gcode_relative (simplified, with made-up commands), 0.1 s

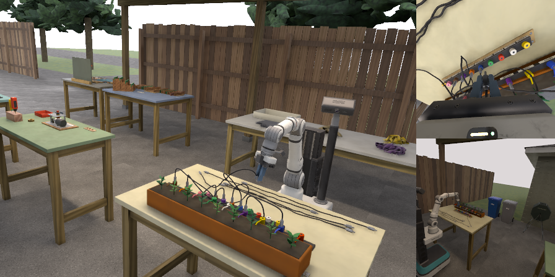R 618 52 207, 23 -10 -97, 39 92 0, 14. Base. Camera 1868 740 816, -74 -61 -29, -65 76 6

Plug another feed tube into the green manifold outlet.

G91 G1 X6.0 Y-0.6 Z-11.6 A-0.8 B-2.7 C2.4 S0.0
